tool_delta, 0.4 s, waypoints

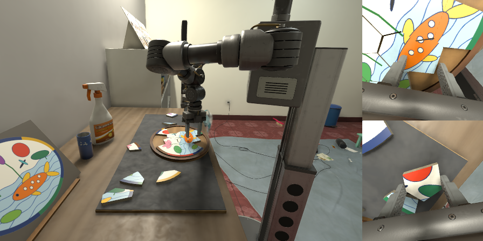R 69 394 1260, 0 100 0, 74 0 68, 64. L 72 388 872, 0 100 0, 90 0 43, 57. Camera 449, 1 34 94, 100 -2 0

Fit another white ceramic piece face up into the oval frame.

R453413482500500462492 L418369488500500507547
